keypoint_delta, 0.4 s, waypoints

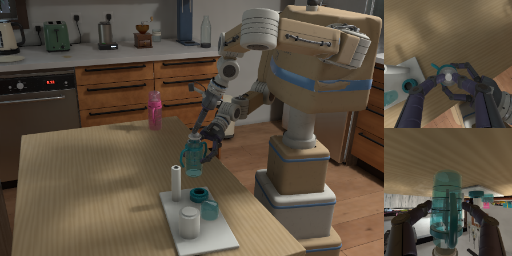R 17 593 1169, -55 47 -69, 78 0 -62, 55, tips 0 -38 146, 0 33 146. L 16 486 1168, -41 91 7, 17 0 99, 9, tips 0 14 145, 0 -11 145. Base. Camera 659, 0 38 92, 100 -1 0

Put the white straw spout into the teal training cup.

R500501500512501491489501509t500522495i500470491 L499503498499500491502500509t500490496i500515494 B500500500
